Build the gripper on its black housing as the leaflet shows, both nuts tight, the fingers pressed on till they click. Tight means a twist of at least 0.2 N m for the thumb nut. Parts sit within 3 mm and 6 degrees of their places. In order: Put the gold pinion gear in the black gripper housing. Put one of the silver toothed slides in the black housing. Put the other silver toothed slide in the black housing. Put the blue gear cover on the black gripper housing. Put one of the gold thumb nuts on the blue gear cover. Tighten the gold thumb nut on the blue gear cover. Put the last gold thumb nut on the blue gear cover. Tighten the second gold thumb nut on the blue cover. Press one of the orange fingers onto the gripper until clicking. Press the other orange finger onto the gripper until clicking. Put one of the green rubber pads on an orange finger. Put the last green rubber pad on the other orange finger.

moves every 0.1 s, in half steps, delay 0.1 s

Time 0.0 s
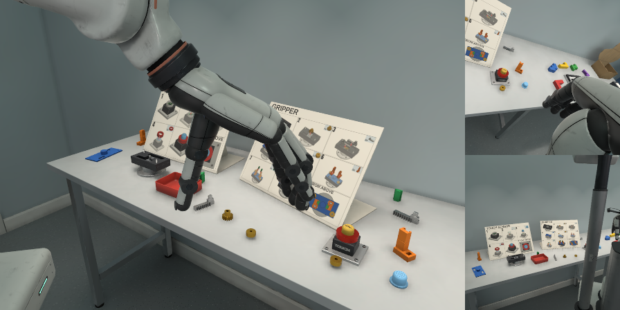C522 R507556357500600499598501519136t521485675i530648677m506649678r482650673l460647646e374473343

hold
R498500499i499500500m500498500
Ri497500500m500473498r500485502l500497502
Ri494500500m501437479r501441491l502469509
Ri493500499m502424446r502417458l509424494
Rm503448440r503433425l510416454
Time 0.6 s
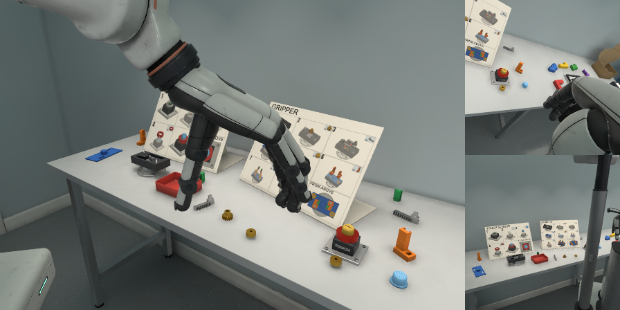C522 R507556357499600499598501519117t521484675i525648677m506597664r483604669l462624654e374473343

Rm502480459r502472437l506449436
Rm501496485r501496469l501488453
Rm500499492r501500493l500501483
Ri500501500m500500494r501500497l501501493
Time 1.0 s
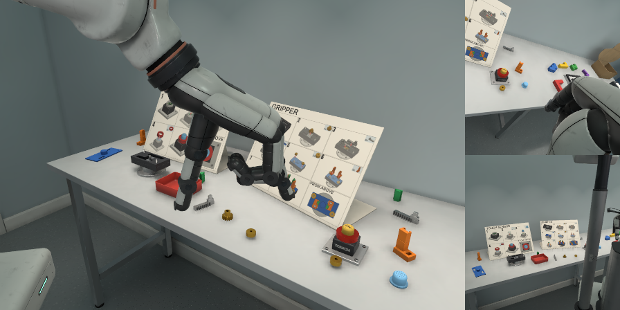C522 R507556357500600499598501519097t521484675i522643678m509562611r485557596l469554590e374473343

R499504502500504500500t500506501i500496500r500500498l501501495
R497514503501512498500t500511501i500490500
R496526507501520498500t500514501i500488500
R497532510501526498500t500513500i500489500
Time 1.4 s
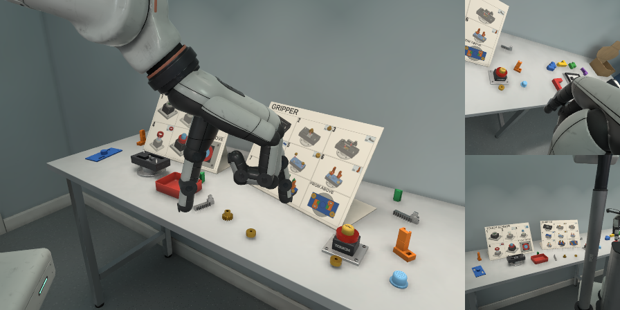C522 R507558358500600500599500513084t522493676i522635678m509562606r486557594l470555585e373473342

R497536513500528497500t500512500i500488500
R497534513500526497500t500512500i500488500
R497530510500522497500t500512500i500489500
R498524506498518499500t500511500i500488493
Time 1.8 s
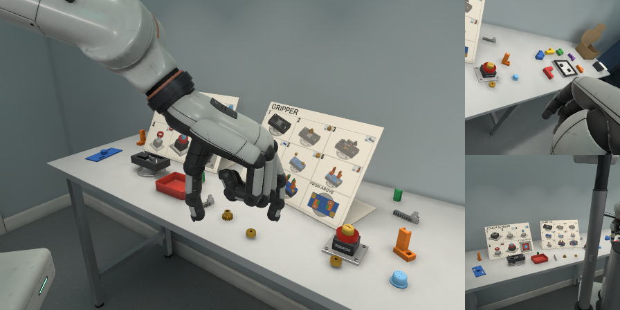C522 R507566361501600500600499493060t522510677i522619678m509562606r486557594l470555585e374473341

R499512504498512499500t500509498i500488487
R499504502t500509493i501489480
Rt500510485i502490486
Rt500507486i502490493
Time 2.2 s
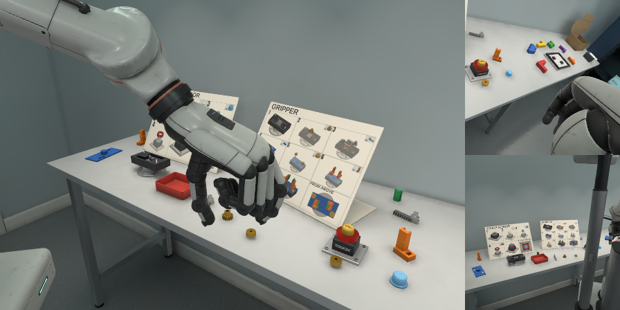C522 R506569362502600499599498485037t522524672i523602660m509562606r486557594l470555585e375473341

Rt500504491i501490499
Rt502507492i501494500
Rt502511494i500495500
R498498499t502510496
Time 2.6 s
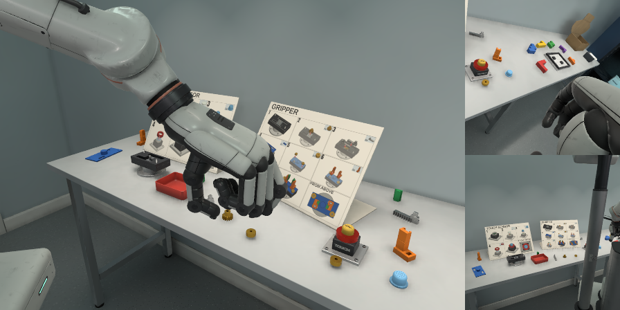C522 R506568362502600499599498486023t523533657i525592657m509562605r486557594l470555585e375473341

Rt501507499
Rt500503500
hold
Rt500502500
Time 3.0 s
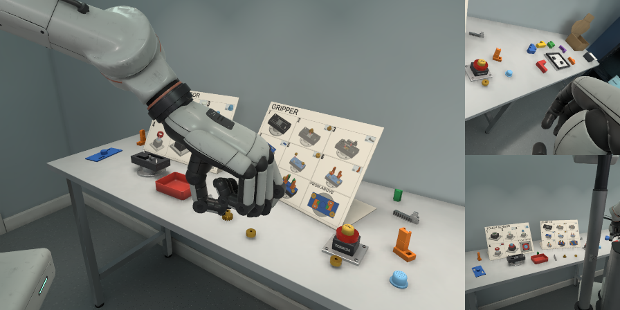C522 R506568362502600499599498486013t524542655i525590657m509562605r486557594l470555585e375473341

Rt500500499i500497499m500500499r500500499 B500500501
Rt500501500i500499500m500501500r500501500 B502497506
Rt500502499i500497498m500500499r500500499 B506493516
Rt500502500i500501500m500500501r500500501 B511489527
Rt500501500 B515485537
